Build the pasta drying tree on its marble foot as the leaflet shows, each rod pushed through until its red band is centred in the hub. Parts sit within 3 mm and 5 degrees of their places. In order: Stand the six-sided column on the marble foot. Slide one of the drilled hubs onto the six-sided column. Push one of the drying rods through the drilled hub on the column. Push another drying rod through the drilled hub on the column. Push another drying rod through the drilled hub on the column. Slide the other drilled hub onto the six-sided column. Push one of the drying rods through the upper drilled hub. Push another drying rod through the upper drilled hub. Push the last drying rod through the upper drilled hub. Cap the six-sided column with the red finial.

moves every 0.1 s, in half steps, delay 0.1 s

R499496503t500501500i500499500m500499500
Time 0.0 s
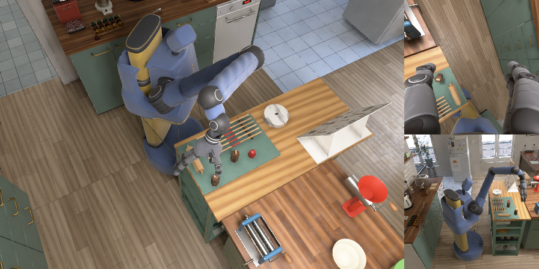C560 R502793378472590467405470497152t500408677i515590678m485590678e562758503

R499494503t500509500i500491500m500491500
R499490504t500512500i500488500m500488500
Rt500511499i500489499m500489499
R497494503t500508499i500490499m500490499
Rt500507500i500489500m500489500
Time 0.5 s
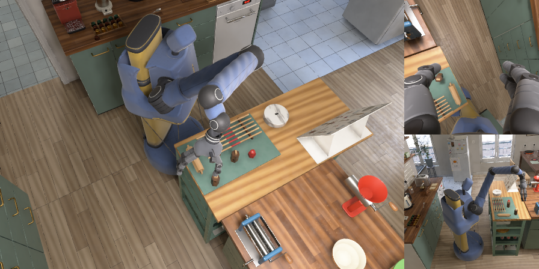C560 R502792378472590467405470497133t500421677i515577678m485577678e562757504

Rt500506500i500488500m500488500
Rt500506500i500488500m500488500
Rt500507500i500488500m500488500
R499496504t500508500i500488500m500488500
R498494507t500508500i500488500m500488500
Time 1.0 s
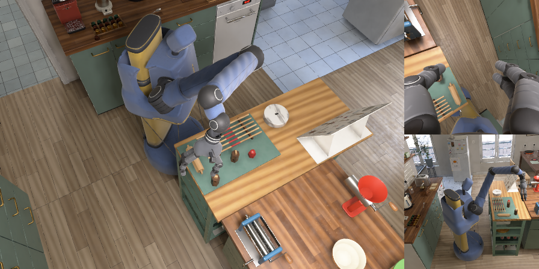C560 R502792378472590467405470497105t500431677i515559678m485559678e561757503

Rt500509500i500488500m500488500
Rt500509500i500488500m500488500
Rt500510500i500488500m500488500
Rt500510500i500495500m500495500
Rt500510500i500495500m500495500
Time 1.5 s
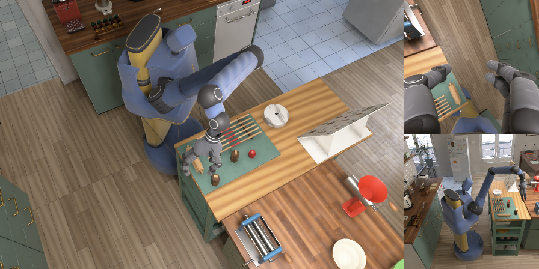C560 R502792379472590467405470497073t500445677i515541678m485541678e561757504

R497496505t500512500
R497490505t500507500i500499500m500499500
R499484504t500505499i500494499m500494499e501488496
R499478503t500502500i500499500m500499500e503480495
R499472503t500505500i500497500m500497500e504476494
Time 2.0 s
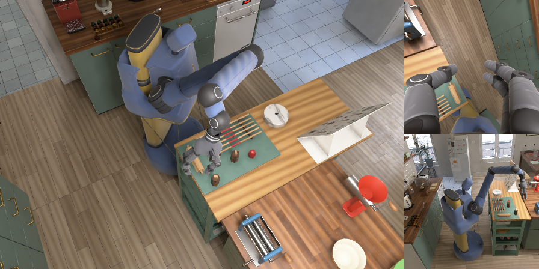C560 R502789379472590467405470497056t500458676i515537678m485537678e561756504

R499468503t500511498i500493499m500493499e503472495
R499460503t500502500i500501500m500501500e501464496
R497452505e500460494
R497446505e498456494
R499446504e496454495
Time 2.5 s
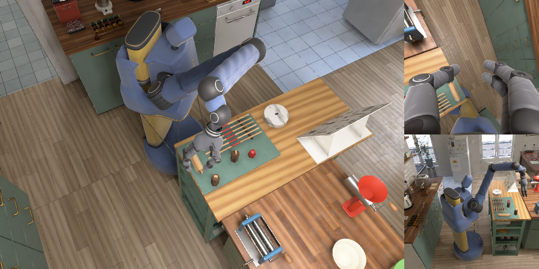C560 R502780379472590467405469497051t500462676i515536678m485536678e561747504

R499450503e498456494
R499452503e500458494
R499454503e502460493
R499456503e503460495
R497456503e503460495
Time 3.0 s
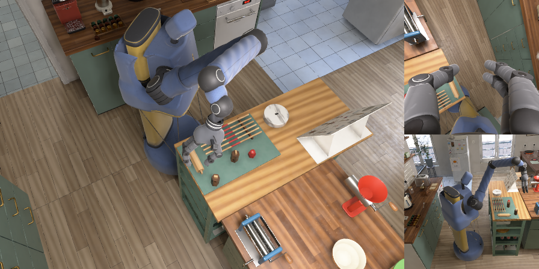C560 R502767379472590467405469497053t500461676i515537678m485537678e560735504

R497454505e501460496
R499456504e501462496
R499456504e500460494
R499456503e502460493
R497454503e502458493
